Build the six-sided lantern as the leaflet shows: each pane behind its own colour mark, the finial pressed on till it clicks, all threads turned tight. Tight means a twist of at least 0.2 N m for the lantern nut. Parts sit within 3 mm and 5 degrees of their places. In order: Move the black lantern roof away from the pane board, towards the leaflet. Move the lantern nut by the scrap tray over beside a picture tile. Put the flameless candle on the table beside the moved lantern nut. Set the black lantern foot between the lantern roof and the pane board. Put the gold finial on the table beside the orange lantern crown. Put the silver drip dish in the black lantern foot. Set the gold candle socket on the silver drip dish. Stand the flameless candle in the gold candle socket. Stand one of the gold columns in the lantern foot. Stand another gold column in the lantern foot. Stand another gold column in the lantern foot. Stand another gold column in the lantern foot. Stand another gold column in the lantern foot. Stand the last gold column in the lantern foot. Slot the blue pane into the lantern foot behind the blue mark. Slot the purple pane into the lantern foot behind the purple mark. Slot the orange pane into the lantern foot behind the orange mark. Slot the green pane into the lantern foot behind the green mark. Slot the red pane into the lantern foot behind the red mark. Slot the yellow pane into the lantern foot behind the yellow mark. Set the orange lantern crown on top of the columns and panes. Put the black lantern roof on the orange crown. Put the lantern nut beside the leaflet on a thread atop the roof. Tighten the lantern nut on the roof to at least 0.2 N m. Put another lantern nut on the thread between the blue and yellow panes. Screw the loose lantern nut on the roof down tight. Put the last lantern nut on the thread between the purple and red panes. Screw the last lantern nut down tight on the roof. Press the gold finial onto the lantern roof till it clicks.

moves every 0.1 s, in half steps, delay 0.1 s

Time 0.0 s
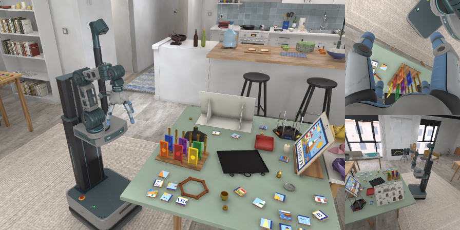C527 R425670583500600500560500580160t500407658i593500658m500593658r407500658e367624622

hold
R500494500
R500480500e500482500
R500464500e500464500
R500454500e500456500
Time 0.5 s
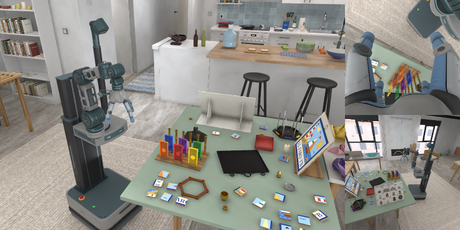C527 R425665583500600500560500580160t500407658i593500658m500593658r407500658e367620622

R500452500e502458499
R500454500e502458499
R500466500e498458501
R500484500e497472502
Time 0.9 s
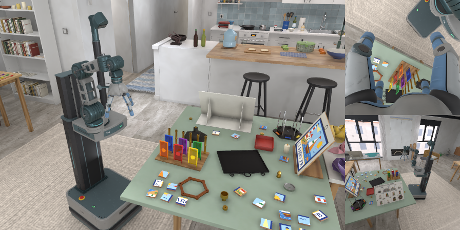C527 R425656583500600500560500580160t500407658i593500658m500593658r407500658e368611622

hold
hold
hold
hold
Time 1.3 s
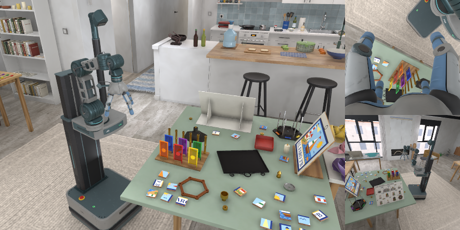C527 R425656583500600500560500580160t500407658i593500658m500593658r407500658e367610622

R520506513
R543516528t500506500i494500500m500494500r506500500
R566528542500504500500t500512500i488500500m500488500r512500500
R577536549500506500500t500511500i489500500m500489500r511500500
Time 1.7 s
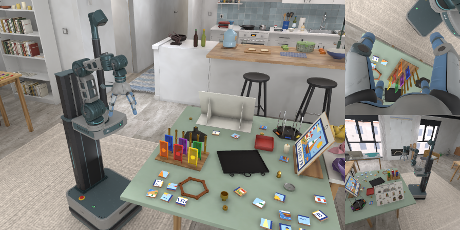C527 R433659588500600500561500579155t500413658i587500658m500587658r413500658e371610621

R583542554500508500500t500511499i489500499m500489499r511500499
R586544555500510500500t500511500i489500500m500489500r511500500
R585544553499512498500t500511500i489500500m500489500r511500500
R583542554499512498500t500512500i488500500m500489500r512500500
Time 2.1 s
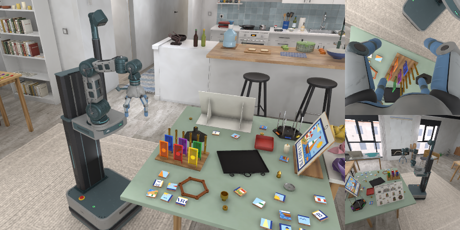C527 R451668599499600500567500575126t500428658i574500658m500574658r426500658e383609621

R583542554500512500500t500511500i489500500m500489500r511500500
R585542553502512499500t500512500i489500500m500489500r511500500
R586542555501512497500t500512500i489500500m500489500r511500500
R583542554501512497500t500512500i489500500m500489500r511500500
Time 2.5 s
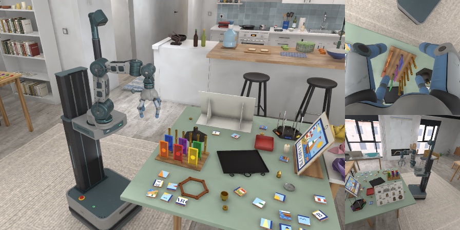C527 R469678611499600500573501568098t500443658i560500658m500561658r440500658e398610623

R585542553499512498500t500512500i488500500m500488500r512500500
R585544553499512498500t500512500i488500500m500488500r512500500
R585544553501512497500t500512500i488500500m500488500r512500500
R585542553501514497500t500506500i487500500m500487500r513500500
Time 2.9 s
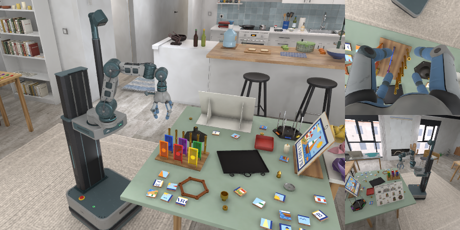C527 R487687623499600500579501561069t500458658i546500658m500547658r454500658e416613627

R585542553501514497500t500506500i493500500m500489500r507500500
R585542553499512498500i494500500m500494500r506500500
R585542553499512498500t500503499i496500499m500496499r504500499
R585544553501512497500t500507498i488500497m500490497r512500497
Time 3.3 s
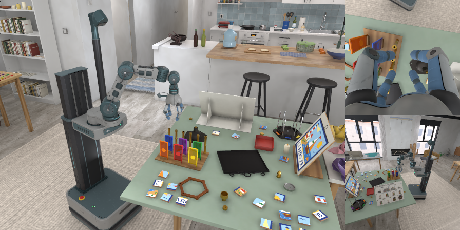C527 R505696635499600500585501553054t500464657i538500658m500537658r462500658e434619634

R585544553501512497500t500501500i498500500m500499500r502500500
R585542553501512497500t500499501
R585542553501512497500t500497501
R585544551499510498500
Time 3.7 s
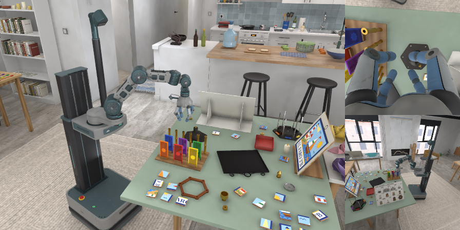C527 R523706646499600500589501545051t500465657i535500657m500535657r465500657e452630642

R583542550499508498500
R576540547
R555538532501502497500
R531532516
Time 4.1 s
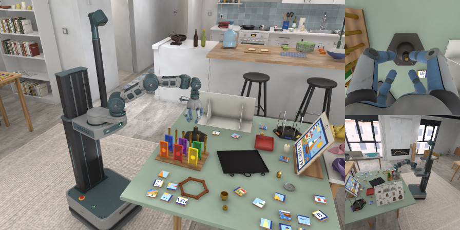C527 R538715656499600500591501542052t500465658i535500658m500536658r465500658e466646651

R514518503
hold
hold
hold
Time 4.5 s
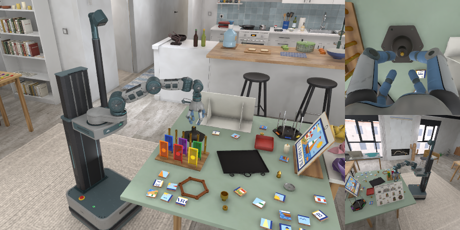C527 R540717657500600500591500541052t500465658i535500658m500536658r465500658e468649652

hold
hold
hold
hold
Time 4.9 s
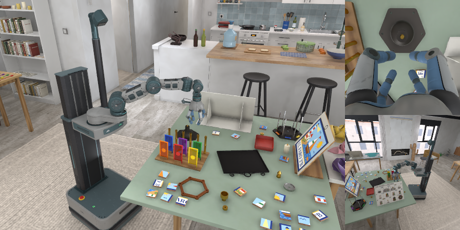C527 R540717657500600500591500541052t500465658i535500658m500536658r465500658e468648652

R476500508
R454500517
R437500520
R437510520e452452487
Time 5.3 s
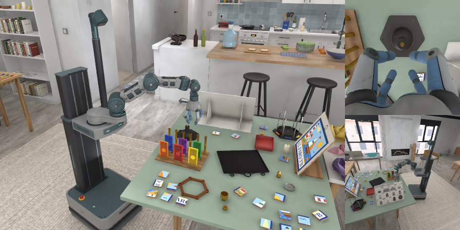C527 R532717660500600500591500541052t500465658i535500658m500536658r465500658e461639651

R456524516
R476530508
R493522504
R498508501
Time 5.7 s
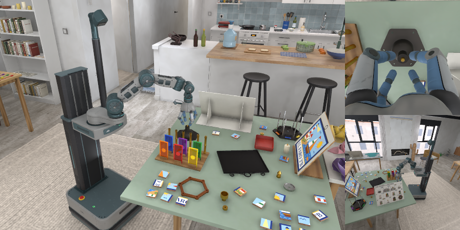C527 R525722662500600500591500541052t500465658i535500658m500536658r465500658e457636650

hold
hold
R500520500
R498540501
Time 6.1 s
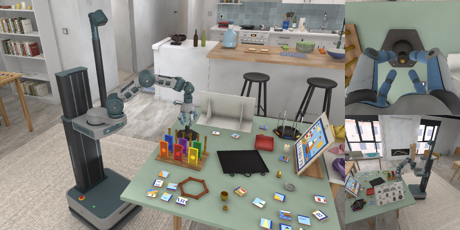C527 R525724662500600500591500541052t500465658i535500658m500536658r465500658e457637650

R500546500
R500538500
R500522500
hold
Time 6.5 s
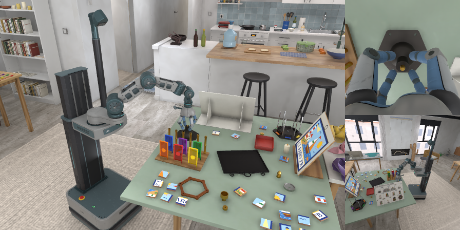C527 R525732662500600500591500541052t500465658i535500658m500536658r465500658e459640650

hold
Rt500506500i494500500m500494500r506500500
Rt500512500i488500500m500487500r512500500
Rt500512500i487500500m500487500r513500500
Rt500512500i487500500m500487500r513500500
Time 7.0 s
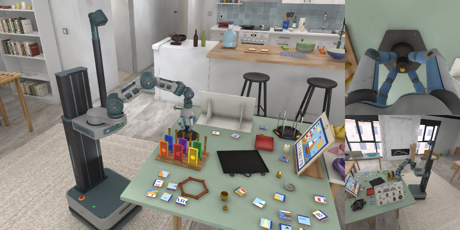C527 R525732662500600500591500541036t500473658i528500658m500528658r472500658e459640650

Rt500506497i490500496m500490496r510500496
Rt500514492i479500488m500479488r521500488
Rt500521486i468500478m500468478r532500478
Rt500522488i467500479m500468479r532500479
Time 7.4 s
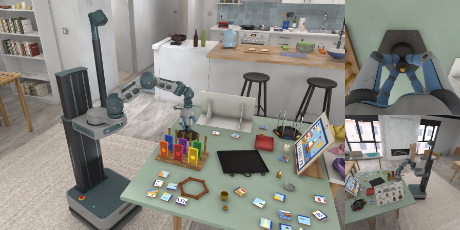C527 R525732662500600500591500541026t500478657i522500657m500522657r478500657e459640650

R498492501t500522488i467500479m500467479r533500479
R498474508
R498458523i467500478m500467478
R495452553
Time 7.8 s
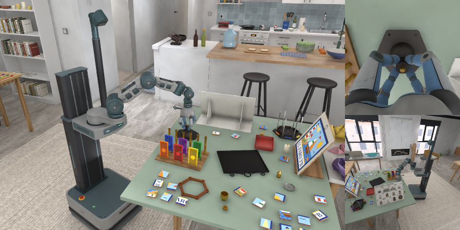C527 R525729663500600500591500541025t500478656i522500657m500522657r478500657e458638651

R491454581
R490460598
R488468599
R489494585
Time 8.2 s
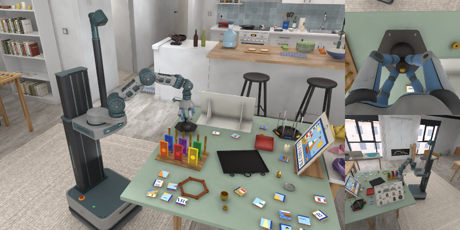C527 R523720681500600500591500542025t500478656i522500657m500522657r478500657e457636662

R492522566
R496546540
R498552520
R499542506
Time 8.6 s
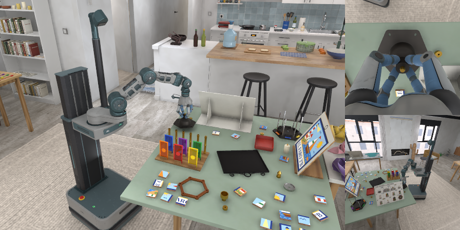C527 R522727693500600500591500541025t500478656i522500657m500522657r478500657e459639668

R498524501
R498508501
hold
hold
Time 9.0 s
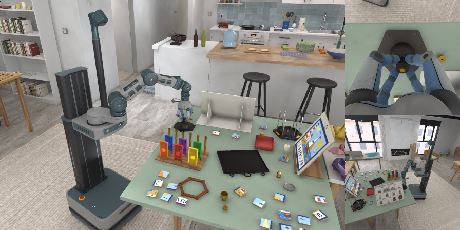C527 R522732694500600500591500541025t500478656i522500657m500522657r478500657e459641668

hold
R499500498t500511495i482500491m500482491r518500491
Rt500500499i501500500m500500501r501500500
R500498500t500498500i502500500m500502500r498500500
Rt500496500i504500500m500504500r496500500
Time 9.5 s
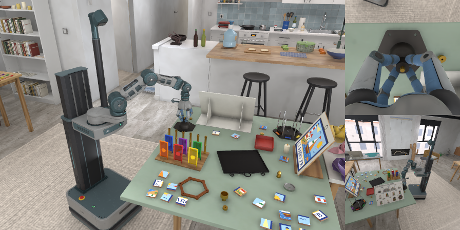C527 R522732693500600500591500541028t500476656i524500657m500523658r477500657e459641668

Rt500490500i510500499m500511499r489500499
Rt500488501i511500500m500511500r488500500
Rt500493501i508500500r492500500
hold
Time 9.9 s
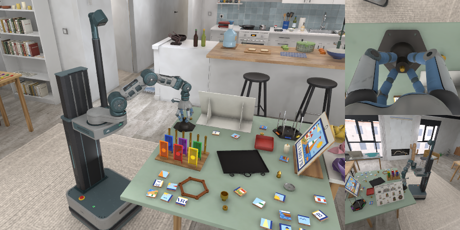C527 R522732694500600500591500541049t500465657i533500657m500533657r466500657e459641668

R499486498
R499460498
R495432496500502500500
R489410493
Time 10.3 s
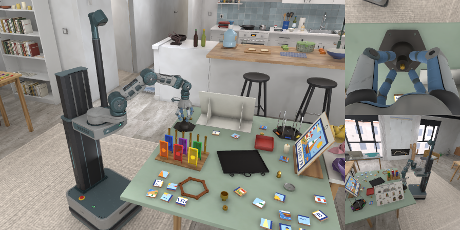C527 R522726693500600500591500541051t500465657i535500657m500536658r465500657e457637667

R475402482500504500500t500502499i498500499m500497499r502500499
R458406467500508500500t500507498i490500497m500489497r510500497
R444416455500510500500t500502499i497500499m500496499r503500499e443450453
R436428446499512503500t500506498i490500497m500489496r510500497e437452447
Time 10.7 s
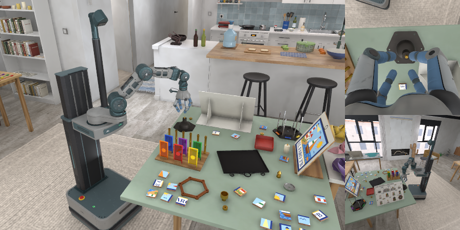C527 R515706688501600500593499537042t500469656i531500656m500530656r470500656e447626660

R429436443499512503500t500500501i501500501m500500501r500500501
R427438442499512503500t500504499i494500498m500493498r507500498
R425438443499512503500t500496502i505500503m500507503r494500503
R427438442499512503500
